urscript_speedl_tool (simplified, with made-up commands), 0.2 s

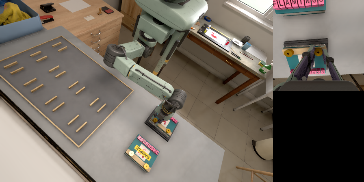R 307 696 300, 0 100 0, -76 0 65, 24. Base. Camera 1554, 21 80 55, 97 -26 0

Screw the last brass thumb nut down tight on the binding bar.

speedl(in_tool([-0.003, 0.001, 0.000, 0.01, -0.01, 1.22]), a=5)
rq_move(255)
set_base([0.000, 0.000, 0.00])
